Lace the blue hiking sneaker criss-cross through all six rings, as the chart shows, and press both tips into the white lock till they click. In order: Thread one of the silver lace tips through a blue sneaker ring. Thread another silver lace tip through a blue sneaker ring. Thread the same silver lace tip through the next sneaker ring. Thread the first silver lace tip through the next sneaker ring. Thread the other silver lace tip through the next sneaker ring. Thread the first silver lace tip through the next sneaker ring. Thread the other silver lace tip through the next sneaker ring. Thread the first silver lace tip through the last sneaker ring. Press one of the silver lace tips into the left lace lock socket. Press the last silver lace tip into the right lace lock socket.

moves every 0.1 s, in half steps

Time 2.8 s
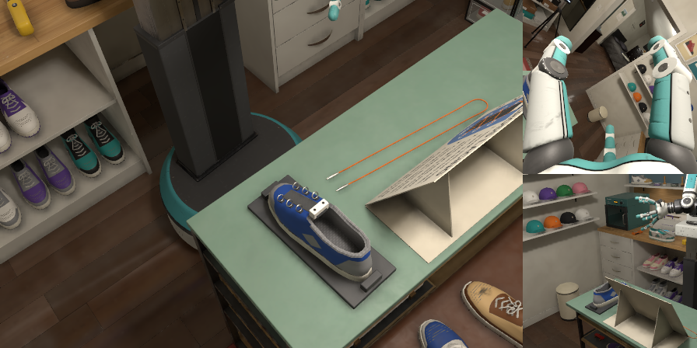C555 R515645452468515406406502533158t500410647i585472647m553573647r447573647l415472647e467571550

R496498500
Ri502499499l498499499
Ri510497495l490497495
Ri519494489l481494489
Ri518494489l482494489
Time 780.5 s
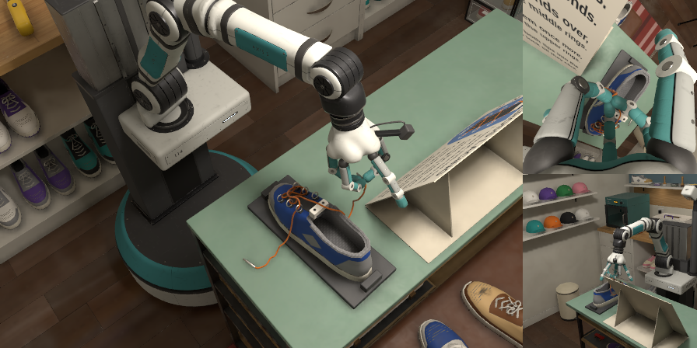C555 R535730405522594474410509458003t500491633i593470643m506506633r494508635l398467639e444685486

R491444478488480499500
R489446473488482497500
R488450463486482497500
R490456456486484497500
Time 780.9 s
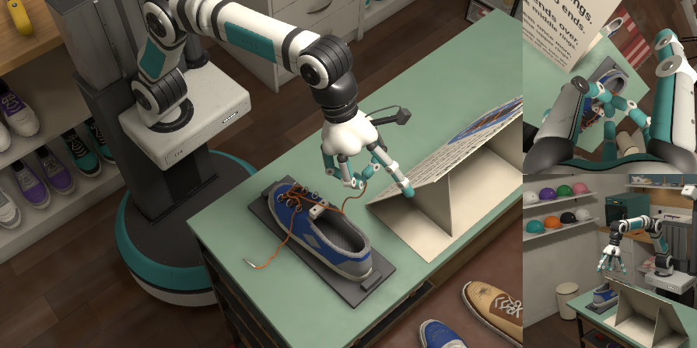C555 R533719398528591469417506445003t500491633i593470643m506506633r494508635l398467639e443685485

R491464450488488497500
R491470450490490497500
R492470452490490497500
R492470452488490497500
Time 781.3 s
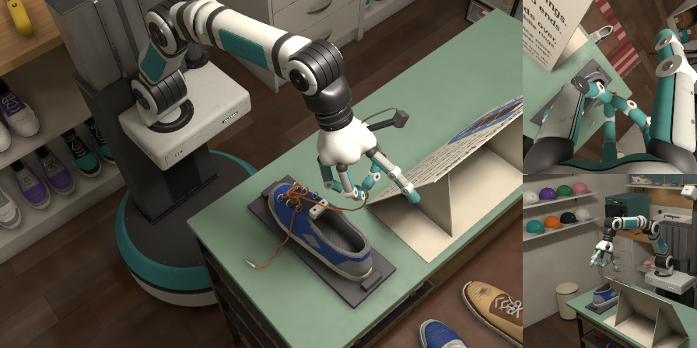C555 R532712387532587464422503437003t500491633i593470643m506506633r494508635l398467639e445687480

R490474454488492499500
R488486465492494500500
R487502479498496500500
R486516491502498502500
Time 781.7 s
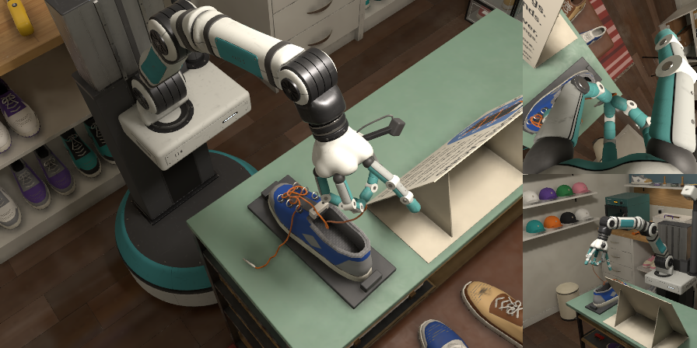C555 R530711380534586462425500434003t500491633i593470643m506506633r494508635l398467639e445689476

R484524501504500504500
R484528505504500506500
R484526507504500504500
R487524511506500504500
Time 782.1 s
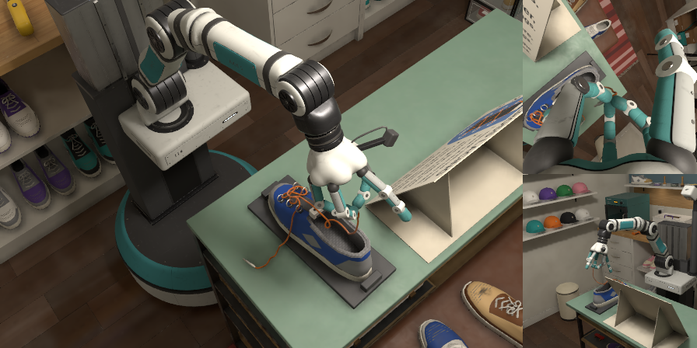C555 R528716381531588464425500434003t500491633i593470643m506506633r494508635l398467639e444688477

R487522513506500504500
R489524513504500506500
R489522515504500506500
R493520518506500504500
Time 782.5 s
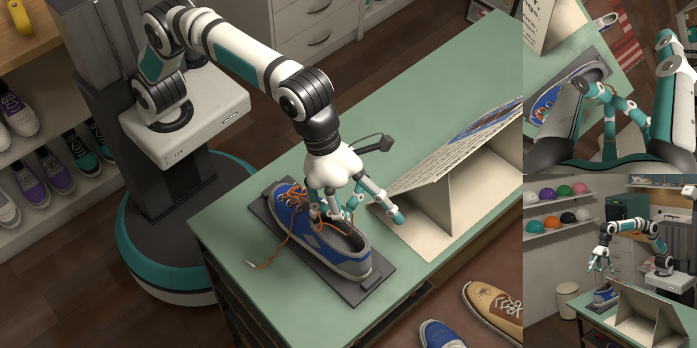C555 R526722384527591468425499434003t500491633i593470643m506506633r494508635l398467639e443687479

R497516518504500502500
R501514518502500502500
R503512520502500502500
R503512520502500502500
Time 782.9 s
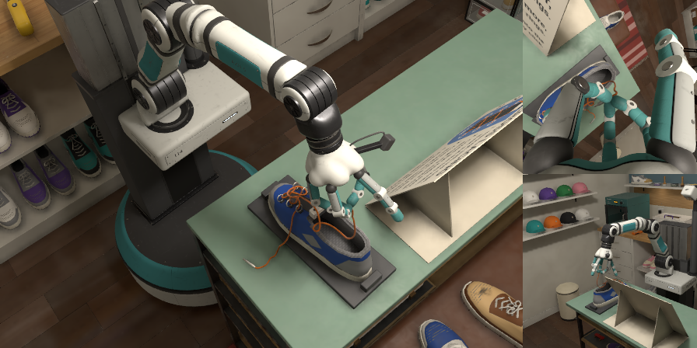C555 R526726388526592470425500434003t500491633i593470643m506506633r494508635l398467639e442686481

R503510518502500502500
R503506514502500502500
R500504508
R498502504
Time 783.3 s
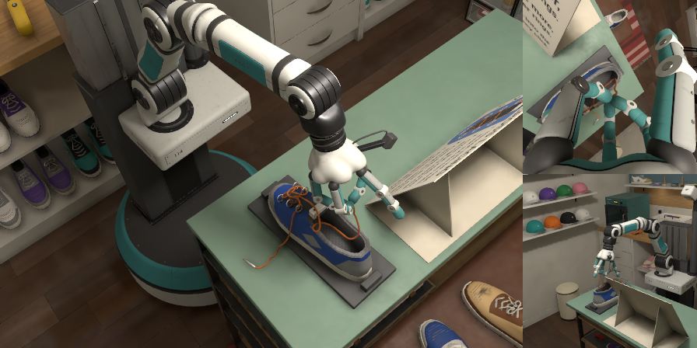C555 R527728391525593471425500434003t500491633i593470643m506506633r494508635l398467639e442686482

hold
hold
hold
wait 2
R498500504
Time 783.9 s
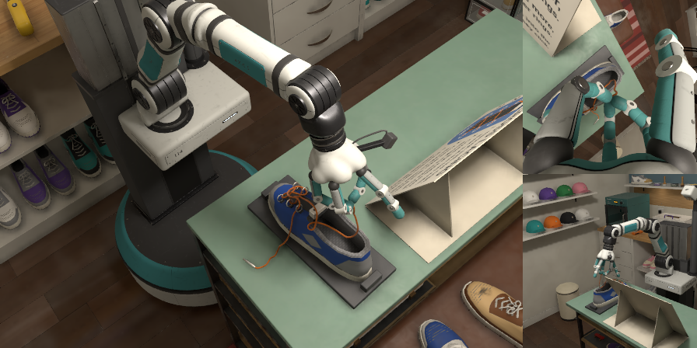C555 R527728391525593471425500434003t500491633i593470643m506506633r494508635l398467639e442686482

R500504508502502500500
R503506516
R505510520502504500500
R505510522502506498500
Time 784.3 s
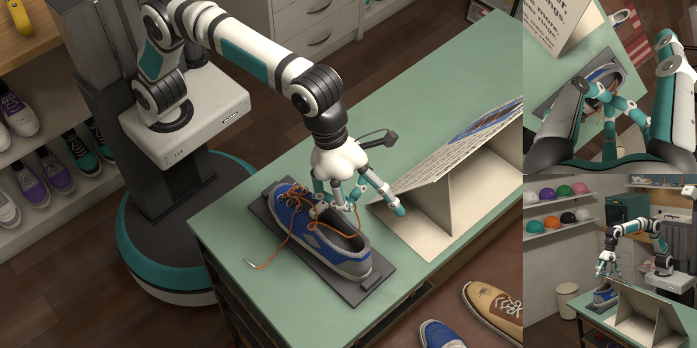C555 R528730394524593472424500435003t500491633i593470643m506506633r494508635l398467639e442685483

R503510524502504498500
R499510524502504500500
R497510522502504500500
R493510520502504498500
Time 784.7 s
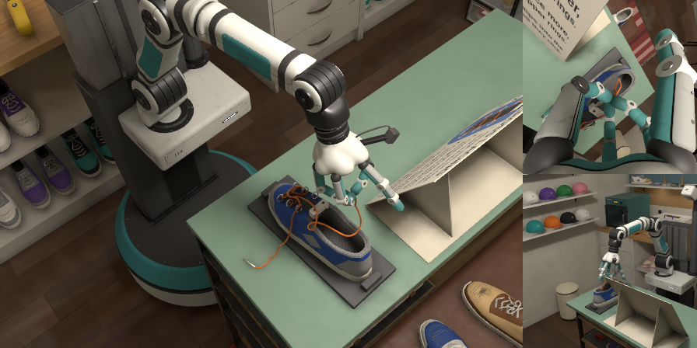C555 R529733399524593472422502438003t500491633i593470643m506506633r494508635l398467639e441684486

R489508523500504496500
R485510525
R485510525498500498500
R487510523496498496500
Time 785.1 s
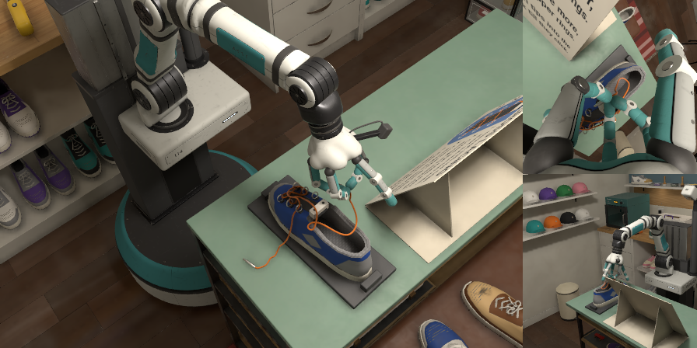C555 R527735404525592471420503439003t500491633i593470643m506506633r494508635l398467639e436681491

R487508521494496496500
R485508521492494496500
R485508523492494496500
R483506523490492495500
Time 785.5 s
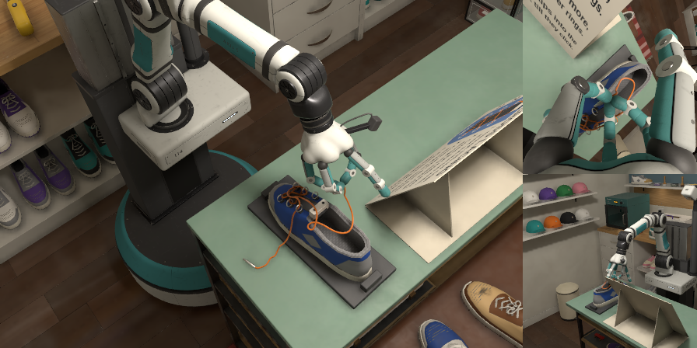C555 R525737409529590467423501436003t500491633i593470643m506506633r494508635l398467639e430678497

R483508523486490495500
R483508523486488495500
R483506521486488495500
R487504515488492497500
